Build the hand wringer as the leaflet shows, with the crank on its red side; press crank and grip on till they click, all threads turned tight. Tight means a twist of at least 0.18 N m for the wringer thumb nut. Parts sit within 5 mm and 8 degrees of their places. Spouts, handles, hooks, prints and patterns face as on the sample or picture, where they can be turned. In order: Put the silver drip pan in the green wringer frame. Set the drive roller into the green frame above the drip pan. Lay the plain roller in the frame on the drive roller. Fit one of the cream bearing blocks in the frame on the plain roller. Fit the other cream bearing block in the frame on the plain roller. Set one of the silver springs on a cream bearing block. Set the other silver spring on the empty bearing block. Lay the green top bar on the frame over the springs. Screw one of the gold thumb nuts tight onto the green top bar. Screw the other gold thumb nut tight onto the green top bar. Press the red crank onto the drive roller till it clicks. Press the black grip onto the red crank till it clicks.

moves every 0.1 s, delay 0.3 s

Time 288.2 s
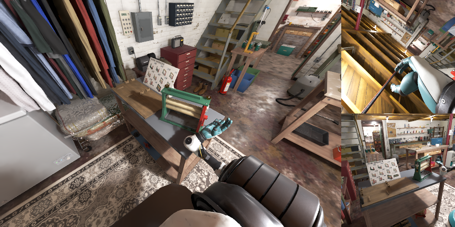C545 R573607344536407504582534546040t515519624i524574626m506575625r490541566l479539560e574625272 E465543

R492504501509496519500
R491505501509496518500
R491505502510496518500
R491505503510497518500
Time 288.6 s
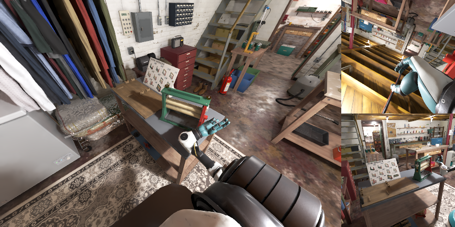C545 R572608344556417498570546554040t515519624i524574626m506575625r490541566l479539560e568627272 E465543

R491506503510497518500
R490507504510498518500
R490507504510498519500
R490506504510498519500
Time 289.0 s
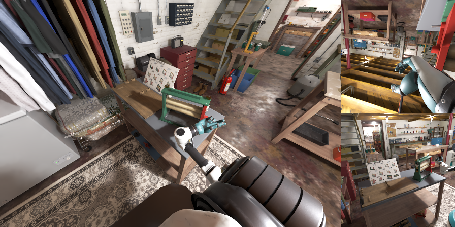C545 R570611344578438492551555566040t515519624i524574626m506575625r490541566l479539560e562629273 E465543

R491506503511498518500
R491506503511498518500
R490507503510498518500
R490506503510498518500
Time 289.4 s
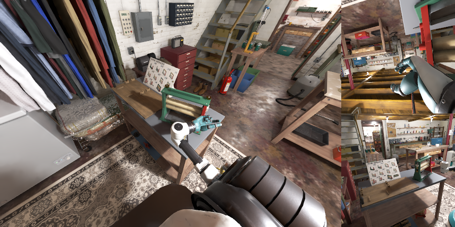C545 R567614346591461487535557575040t515519624i524574626m506575625r490541566l479539560e556631274 E465543

R489506504510498519500
R488507504510499519500
R486508505509500519500
R484508505508500519500
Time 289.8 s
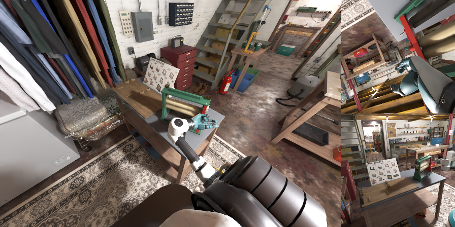C545 R563618347598487486519553583040t515519624i524574626m506575625r490541566l479539560e552631275 E465543

R482508506508500520500
R481509506507501520500
R480509506507502520500
R480509506506502520500
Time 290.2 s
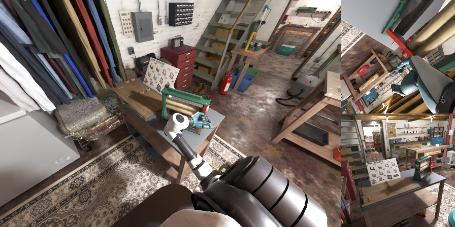C545 R558621349598515487505545589040t515519624i524574626m506575625r490541566l479539560e549631277 E465543

R480509506507501520500
R480509507507501520500
R478510508506502520500
R476512509505502521500
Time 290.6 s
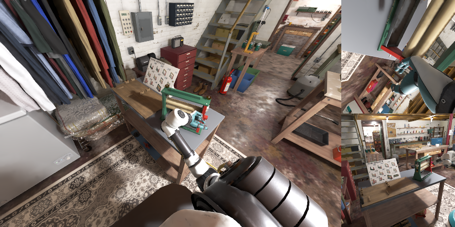C545 R550626352589543487495537593040t515519624i524574626m506575625r490541566l479539560e545631279 E465543

R472513510504501521500
R469515512504501521500
R467516513503501521500
R467516513503501521500
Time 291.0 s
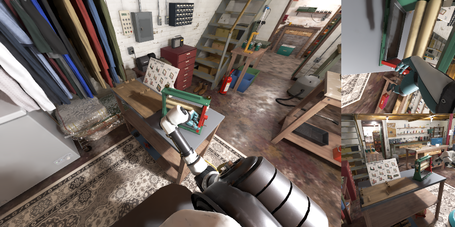C545 R541631356574567490489527596040t515519624i524574626m506575625r490541566l479539560e544631281 E465543

R466515514503501521500
R465516514503501521500
R472512511503501517500
R484506505502500510500
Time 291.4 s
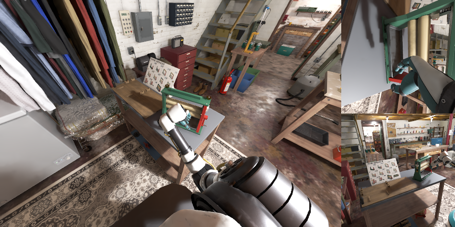C545 R529637360555583492484520597040t515519624i524574626m506575625r490541566l479539560e541630282 E465543

hold
hold
hold
R500501499
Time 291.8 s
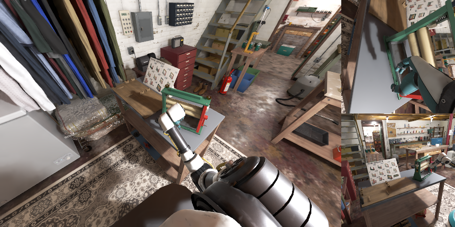C545 R516642365531595494481512597040t515519624i524574626m506575625r490541566l479539560e540630283 E465543

R498502500500500501500
R485506505501500508500
R471510511502501515500
R463514513503501520500
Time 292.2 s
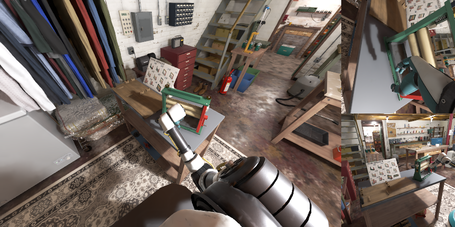C545 R516643365530595494481512597040t515519624i524574626m506575625r490541566l479539560e541630283 E465543

R461514514503501521500
R463513513503502521500
R464510512503502521500
R466507511503503522500
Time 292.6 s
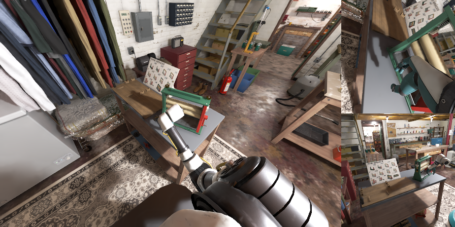C545 R504647370510599497480505598040t515519624i524574626m506575625r490541566l479539560e539630283 E465543

R467504510503503522500
R469503509502503522500
R470502508502503521500
R472501508502504521500
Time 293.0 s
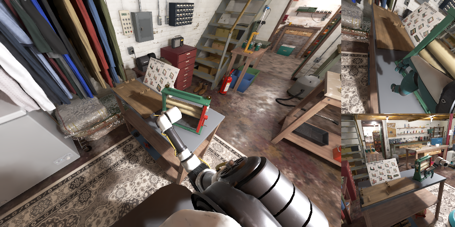C545 R489650375481598500483497598040t515519624i524574626m506575625r490541566l479539560e537630283 E465543

R473500508502504521500
R475499507502505521500
R476498507502505521500
R477498506501505521500
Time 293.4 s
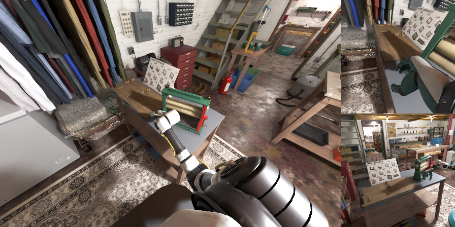C545 R476650379454589503489491599040t515519624i524574626m506575625r490541566l479539560e536630282 E465543

R478497506501505521500
R479496506501505521500
R480495506501505520500
R483496505501504517500
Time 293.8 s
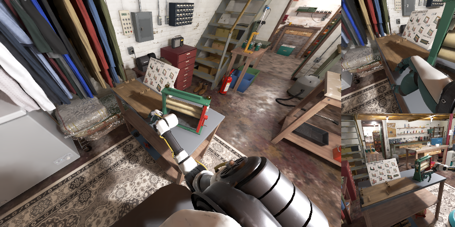C545 R466649382431572508499488599040t515519624i524574626m506575625r490541566l479539560e533631281 E465543

R487497504501503514500
R493499502501502508500
hold
hold
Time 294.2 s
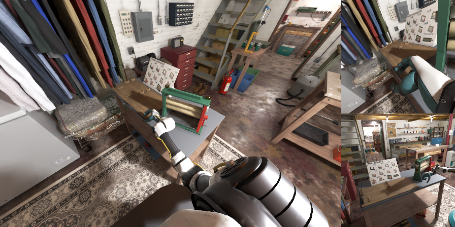C545 R458646385416552513508488599040t515519624i524574626m506575625r490541566l479539560e530631281 E465543

hold
hold
hold
R500501498
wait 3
B501500500
B504501500
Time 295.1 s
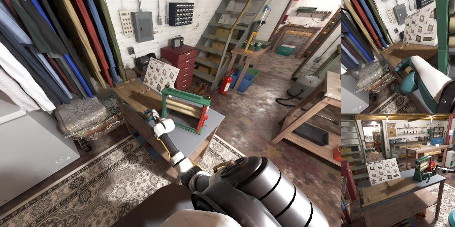C545 R457646385413548514510488599040t515519624i524574626m506575625r490541566l479539560e529631280 E465543

B508502500
B513503500
B517503500
B522504500
R499501500 B526505500
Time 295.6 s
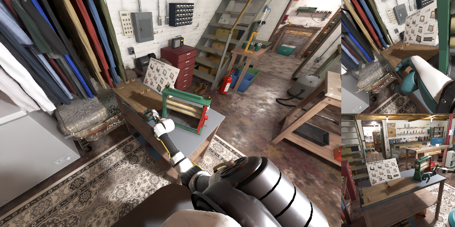C545 R457646385413548515510488599040t515519624i524574626m506575625r490541566l479539560e528631281 E465543

B529506500
B532507500
B536508500
B539508500
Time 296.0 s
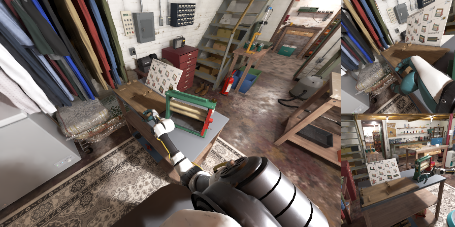C545 R457646385413548515510488599040t515519624i524574626m506575625r490541566l479539560e529631281 E465543

B542508500
B544509499
B546509499
B548510500
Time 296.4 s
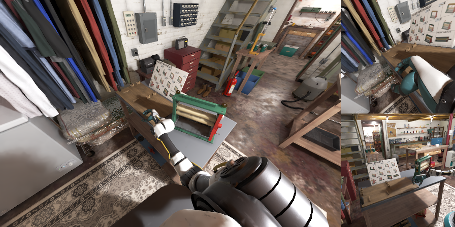C545 R457646385413548515510488599040t515519624i524574626m506575625r490541566l479539560e527631282 E465543

B550510500
B551510500
B551510500
B551511500
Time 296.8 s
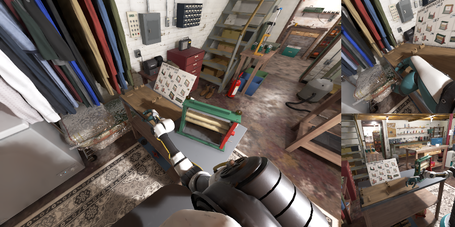C545 R457646385413548514510488599040t515519624i524574626m506575625r490541566l479539560e529631280 E465543

B550511500
B550510500
B550510500
B549510499
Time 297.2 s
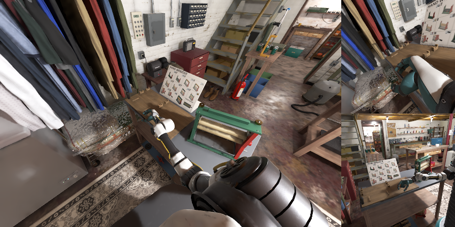C545 R457646385414548514510488599040t515519624i524574626m506575625r490541566l479539560e527631282 E465543

B547510499
B545509500
B542508500
B539508500
